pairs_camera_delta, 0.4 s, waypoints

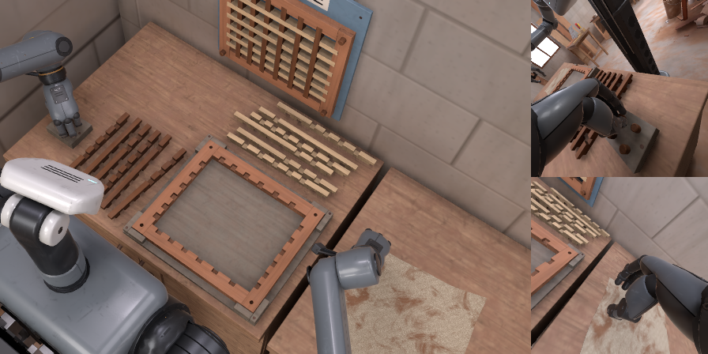R 208 181 1378, -7 48 87, 57 -70 43, 40, tips 17 18 123, 26 75 125, 6 75 125, -13 40 66. L -506 -123 1574, -6 48 87, -43 -80 41, 3, tips 17 -39 122, 25 -58 124, 6 -58 125, -13 -40 60. Base. Camera 2264, 7 -48 -87

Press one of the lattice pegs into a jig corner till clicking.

R: position x=+0 y=+0 z=+0 grip=-1 thumb thumb_x=+0 thumb_y=+0 thumb_z=+0 index index_x=+0 index_y=+0 index_z=+0 middle middle_x=+0 middle_y=+1 middle_z=+0 ring ring_x=+0 ring_y=+0 ring_z=-1 | L: position x=+12 y=-6 z=-30 rotation rx=+0.0 ry=-0.3 rz=-0.4 grip=-3 thumb thumb_x=+3 thumb_y=-22 thumb_z=-10 index index_x=-1 index_y=+13 index_z=-5 middle middle_x=+0 middle_y=+15 middle_z=-8 ring ring_x=+0 ring_y=-1 ring_z=-2 | base forward=+0 left=+0 turn_left=+0.0
